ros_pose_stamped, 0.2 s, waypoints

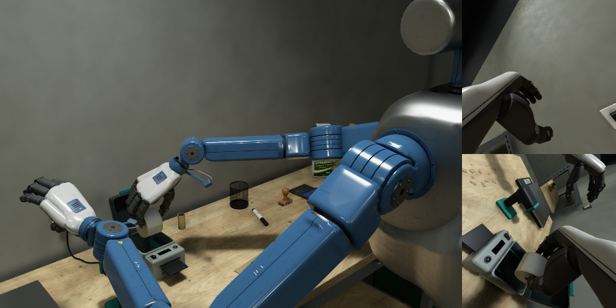R 891 299 177, 44 0 -90, 0 100 0, 56, tips 22 27 177, 30 103 178, 6 104 178, -18 103 173, -39 101 155. L 860 635 330, 86 24 -44, -43 -12 -90, 79, tips 22 -16 177, 30 -116 178, 6 -117 178, -18 -118 173, -39 -121 155. Camera -403 1019 945, 72 -60 -35, -64 -76 -1
right_pose: {position: {x: 0.8906, y: 0.2989, z: 0.1771}, orientation: {x: 0.001, y: 0.975, z: 0.000, w: 0.224}}
right_gripper: {position: 0.0556}
right_thumb: {thumb_x: 0.0216, thumb_y: 0.0266, thumb_z: 0.1768}
right_index: {index_x: 0.0300, index_y: 0.1034, index_z: 0.1779}
right_middle: {middle_x: 0.0055, middle_y: 0.1037, middle_z: 0.1778}
right_ring: {ring_x: -0.0177, ring_y: 0.1032, ring_z: 0.1730}
right_little: {little_x: -0.0393, little_y: 0.1007, little_z: 0.1548}
left_pose: {position: {x: 0.8596, y: 0.6348, z: 0.3299}, orientation: {x: -0.677, y: 0.513, z: -0.320, w: 0.420}}
left_gripper: {position: 0.0791}
left_thumb: {thumb_x: 0.0217, thumb_y: -0.0160, thumb_z: 0.1768}
left_index: {index_x: 0.0297, index_y: -0.1163, index_z: 0.1783}
left_middle: {middle_x: 0.0059, middle_y: -0.1167, middle_z: 0.1779}
left_ring: {ring_x: -0.0177, ring_y: -0.1177, ring_z: 0.1726}
left_little: {little_x: -0.0393, little_y: -0.1205, little_z: 0.1550}

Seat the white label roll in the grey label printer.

right_pose: {position: {x: 0.8848, y: 0.3048, z: 0.1515}, orientation: {x: -0.001, y: 0.975, z: -0.002, w: 0.224}}
right_gripper: {position: 0.0401}
right_thumb: {thumb_x: 0.0206, thumb_y: 0.0356, thumb_z: 0.1748}
right_index: {index_x: 0.0300, index_y: 0.0984, index_z: 0.1769}
right_middle: {middle_x: 0.0057, middle_y: 0.1019, middle_z: 0.1776}
right_ring: {ring_x: -0.0180, ring_y: 0.1019, ring_z: 0.1726}
right_little: {little_x: -0.0391, little_y: 0.1014, little_z: 0.1548}
left_pose: {position: {x: 0.8598, y: 0.6367, z: 0.3297}, orientation: {x: -0.677, y: 0.513, z: -0.320, w: 0.420}}
left_gripper: {position: 0.0783}
left_thumb: {thumb_x: 0.0220, thumb_y: -0.0167, thumb_z: 0.1767}
left_middle: {middle_x: 0.0059, middle_y: -0.1166, middle_z: 0.1779}
left_ring: {ring_x: -0.0177, ring_y: -0.1176, ring_z: 0.1726}
left_little: {little_x: -0.0394, little_y: -0.1204, little_z: 0.1548}
